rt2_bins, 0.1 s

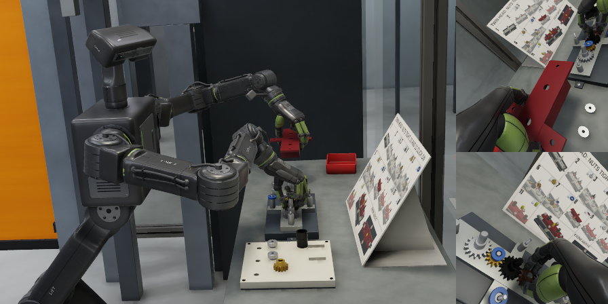R 487 -31 60, 1 1 -100, 100 1 1, 17, tips 15 30 125, 24 62 126, 6 62 126, -10 40 66, -22 39 59. L 487 317 132, -1 0 -100, -84 54 1, 62, tips 16 -10 124, 24 -92 125, 7 -82 124, -10 -43 56, -22 -42 51. Base. Camera 525 -1689 703, -12 95 -28, 99 10 -7

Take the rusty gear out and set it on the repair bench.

0 128 128 128 128 128 128 252 129 129 127 128 128 128 128 126 127 128 128 128 128 128 128 128 128 128 128 128 128 130 128 128 128 128 128 128 128 128 128 128 128 128 128 128 128 128 128 128
